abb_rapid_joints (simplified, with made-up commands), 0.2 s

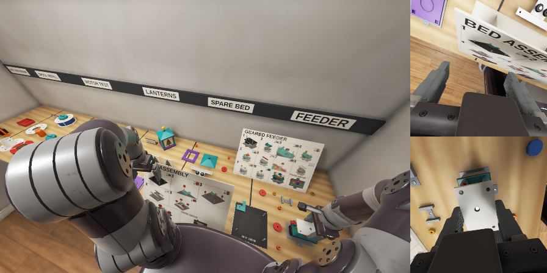R joints 35 11 33 116 -1 19 57, 297 -355 906, 0 -1 -100, -100 1 0, 55. L joints 42 -11 12 130 0 49 -30, 235 348 1072, 1 1 -100, 21 -98 -1, 94. Torso joints 705. Base. Camera 20 24 1586, 69 22 -69, 30 -95 0
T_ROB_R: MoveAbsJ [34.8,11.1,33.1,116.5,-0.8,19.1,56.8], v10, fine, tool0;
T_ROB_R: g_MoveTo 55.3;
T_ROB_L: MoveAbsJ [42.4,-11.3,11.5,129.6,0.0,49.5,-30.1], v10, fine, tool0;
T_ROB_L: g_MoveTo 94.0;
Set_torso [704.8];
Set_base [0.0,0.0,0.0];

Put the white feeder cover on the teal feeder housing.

T_ROB_R: MoveAbsJ [34.9,11.5,33.5,116.3,-0.8,18.4,56.7], v20, fine, tool0;
T_ROB_R: g_MoveTo 45.3;
Set_base [-0.1,0.0,0.0];
